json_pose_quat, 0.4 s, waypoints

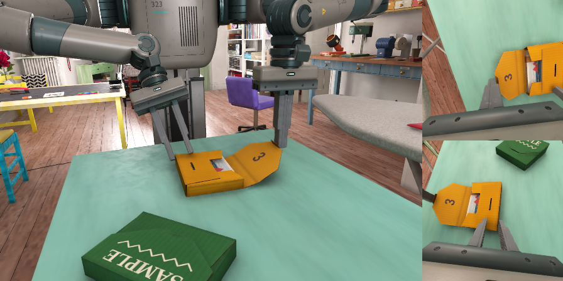R 546 -44 38, 45 24 -86, 4 -97 -25, 33. L 599 178 59, 0 -3 -100, 5 -100 3, 0. Base. Camera 1181 -85 280, -93 17 -33, 19 98 -4
{"right": {"position": [0.546, -0.044, 0.038], "rotation": [0.128, -0.964, 0.012, -0.233], "gripper": 0.033}, "left": {"position": [0.599, 0.178, 0.059], "rotation": [0.013, 1.000, 0.024, 0.001], "gripper": 0.000}, "base": [0.000, 0.000, 0.000]}

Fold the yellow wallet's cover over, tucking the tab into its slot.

{"right": {"position": [0.546, -0.044, 0.034], "rotation": [0.126, -0.965, 0.011, -0.231]}, "left": {"position": [0.595, 0.140, 0.084], "rotation": [0.101, 0.995, 0.024, 0.002], "gripper": 0.016}}
